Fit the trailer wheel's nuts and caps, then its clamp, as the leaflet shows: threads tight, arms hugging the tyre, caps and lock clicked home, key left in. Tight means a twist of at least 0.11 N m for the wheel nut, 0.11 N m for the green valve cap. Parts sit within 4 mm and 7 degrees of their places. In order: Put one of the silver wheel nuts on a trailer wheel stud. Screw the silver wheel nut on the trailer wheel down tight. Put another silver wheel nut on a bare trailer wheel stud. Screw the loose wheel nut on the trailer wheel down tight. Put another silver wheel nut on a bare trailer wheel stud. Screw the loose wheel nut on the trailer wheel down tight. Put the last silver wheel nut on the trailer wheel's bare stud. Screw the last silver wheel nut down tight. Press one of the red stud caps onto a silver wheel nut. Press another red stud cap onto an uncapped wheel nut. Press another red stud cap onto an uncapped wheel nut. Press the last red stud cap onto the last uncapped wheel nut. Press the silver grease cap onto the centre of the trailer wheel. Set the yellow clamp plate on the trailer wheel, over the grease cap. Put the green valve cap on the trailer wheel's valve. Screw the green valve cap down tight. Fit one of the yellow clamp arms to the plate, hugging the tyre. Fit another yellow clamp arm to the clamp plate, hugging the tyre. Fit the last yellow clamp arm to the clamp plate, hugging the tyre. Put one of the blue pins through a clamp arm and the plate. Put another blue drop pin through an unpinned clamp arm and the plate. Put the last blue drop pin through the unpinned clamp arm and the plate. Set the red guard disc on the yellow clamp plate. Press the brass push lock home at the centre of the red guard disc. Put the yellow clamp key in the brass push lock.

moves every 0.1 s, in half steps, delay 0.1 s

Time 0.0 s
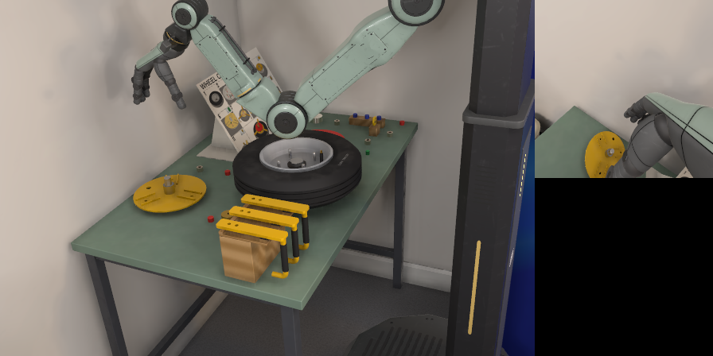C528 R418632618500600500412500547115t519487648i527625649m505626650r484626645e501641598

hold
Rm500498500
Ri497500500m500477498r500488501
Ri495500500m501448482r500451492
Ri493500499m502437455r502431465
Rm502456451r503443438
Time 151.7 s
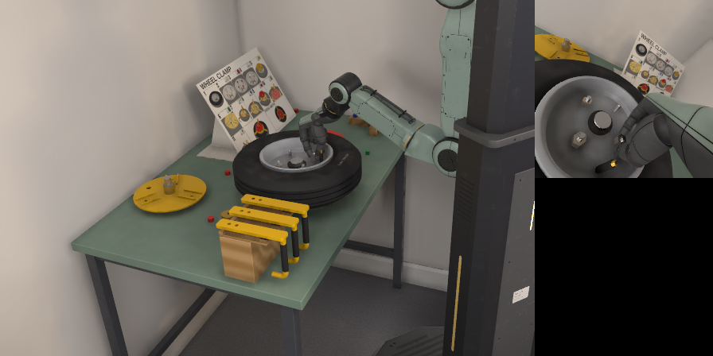C528 R518696653500600500443500582006t520539649i521576650m508553585r486549575e601664576

Rt498497500i502503500
Rt491500500i508500500
Rt486505500i513496500
Rt486508500i513493500
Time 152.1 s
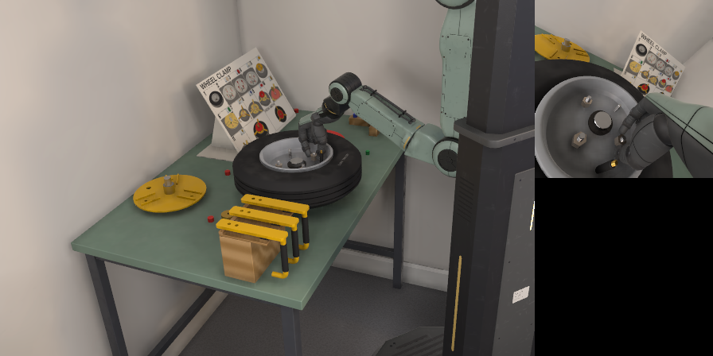C528 R518696653500600500443500582008t512538649i529577650m508553585r486549575e601664576

Rt493508499i507492499
Rt501509499i499491499
Rt508510499i495490498
Rt509510498i494490497
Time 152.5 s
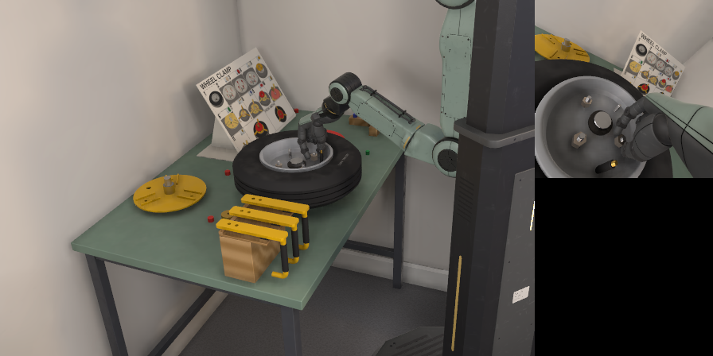C528 R518696653500600500443500582000t506547648i534567649m508553585r486549575e601664576

Rt510506499i496494498
Ri496494498
Rt511506498i496494497
Rt511507498i495494497
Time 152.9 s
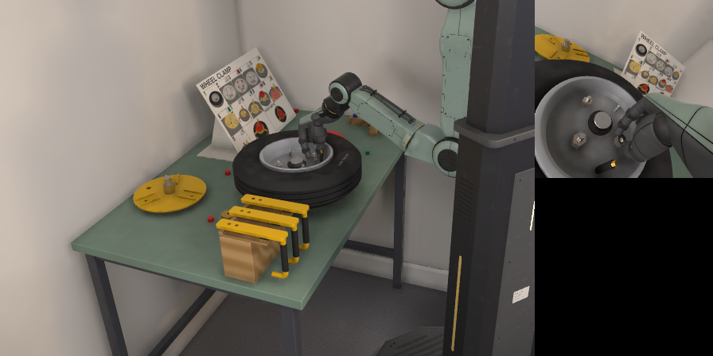C528 R518696653500600500443500582000t508545648i532568650m508553585r486549575e601664576

Rt511508497i494493496
Rt511509497i494492497
Rt511510497i495491497
Rt510511497
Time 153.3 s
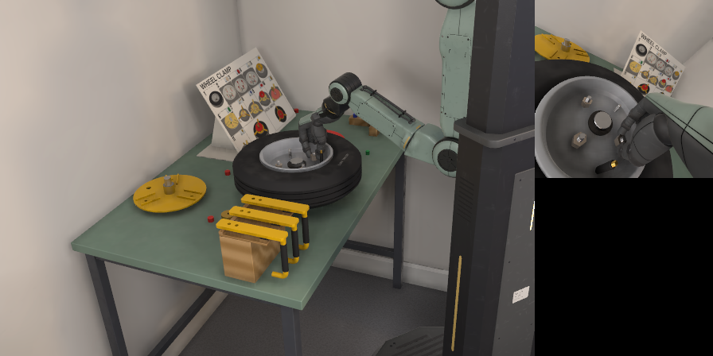C528 R518696653500600500443500582002t515541648i524573650m508553585r486549575e601664576

Rt509512496
Rt503498499i499502499
Rt502495499i499505499
Rt499496500i500504500
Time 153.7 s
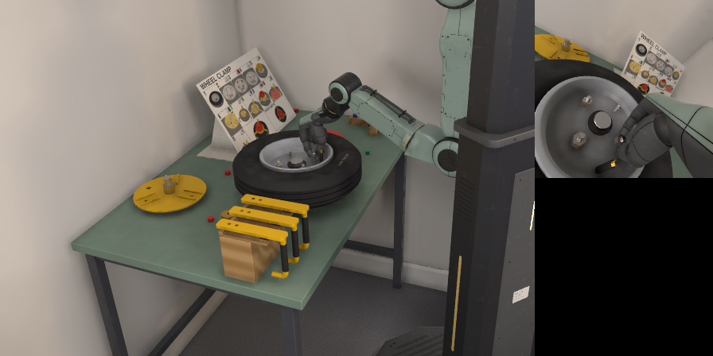C528 R518696653500600500443500582006t521539648i521575650m508553585r486549575e601664576

Rt493498500i505502500
Rt487503500i511497500
Rt486507500i514493500
Rt490508500i509492500
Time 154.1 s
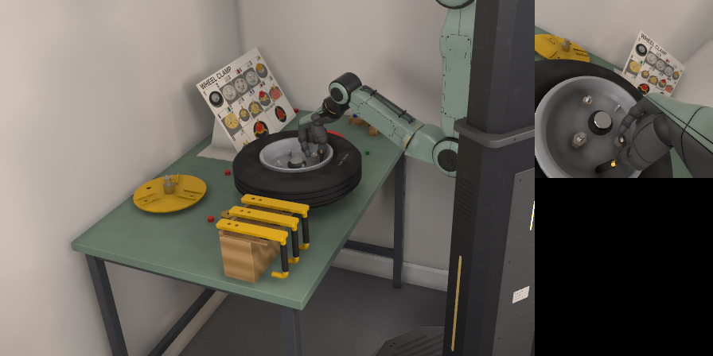C528 R518696653500600500443500582005t508540648i532575650m508553585r486549575e601664576

Rt498509499i502492499
Rt505510499i496491498
Rt509511499i494490497
Rt510506500i496493498
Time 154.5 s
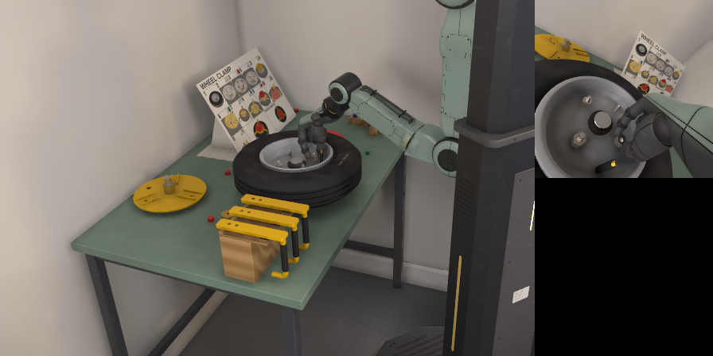C528 R518696653500600500443500582000t506547648i534567649m508553585r486549575e601664576

Rt510506499i497494498
Rt510506499i496494498
Rt511506498i495494497
Rt512507497i495493496
